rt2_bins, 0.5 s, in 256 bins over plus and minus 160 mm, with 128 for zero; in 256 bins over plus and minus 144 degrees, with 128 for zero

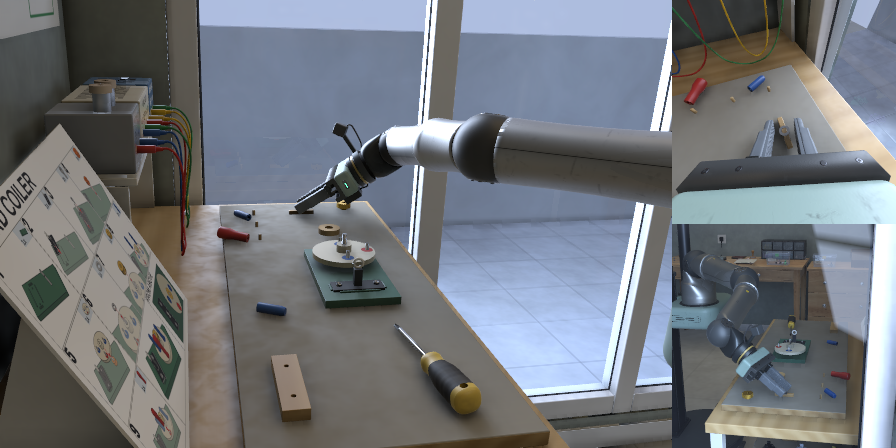R 500 -679 39, 79 -23 -57, -28 -96 0, 28. Base. Camera 702 558 429, -20 -92 -32, -98 20 3

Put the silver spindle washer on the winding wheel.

0 128 128 127 128 128 128 197 128 128 128
